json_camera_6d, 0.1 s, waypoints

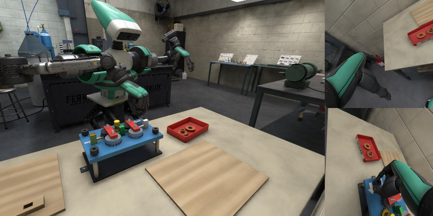R -96 17 651, -3 93 36, 100 6 -6, 9, tips 15 30 124, 16 62 125, 7 44 64, -10 41 57, -22 41 52. L 126 -249 1005, -2 93 36, -84 -21 50, 96, tips 15 12 123, 21 -106 124, 4 -106 125, -13 -107 122, -28 -104 102. Base. Camera 383, 3 -93 -36
{"right": {"position": [-0.096, 0.017, 0.651], "rotation": [0.076, -0.355, 0.932, 0.997, 0.055, -0.060], "gripper": 0.009, "thumb": [0.015, 0.030, 0.124], "index": [0.016, 0.062, 0.125], "middle": [0.007, 0.044, 0.064], "ring": [-0.010, 0.041, 0.057], "little": [-0.022, 0.041, 0.052]}, "left": {"position": [0.126, -0.249, 1.005], "rotation": [-0.538, 0.293, -0.790, -0.842, -0.213, 0.495], "gripper": 0.096, "thumb": [0.015, 0.012, 0.123], "index": [0.021, -0.106, 0.124], "middle": [0.004, -0.106, 0.125], "ring": [-0.013, -0.107, 0.122], "little": [-0.028, -0.104, 0.102]}, "base": [0.000, 0.000, 0.000]}

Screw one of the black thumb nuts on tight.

{"right": {"position": [-0.095, 0.006, 0.647], "rotation": [0.088, -0.358, 0.930, 0.996, 0.056, -0.073], "gripper": 0.000, "thumb": [0.017, 0.048, 0.118], "index": [0.018, 0.044, 0.118], "middle": [0.007, 0.045, 0.063], "ring": [-0.010, 0.042, 0.056], "little": [-0.021, 0.041, 0.052]}, "left": {"position": [0.126, -0.249, 1.005], "rotation": [-0.537, 0.293, -0.791, -0.843, -0.218, 0.492], "gripper": 0.096, "thumb": [0.015, 0.012, 0.123], "index": [0.021, -0.106, 0.124], "middle": [0.004, -0.106, 0.125], "ring": [-0.013, -0.107, 0.122], "little": [-0.028, -0.104, 0.102]}, "base": [0.000, 0.000, 0.000]}
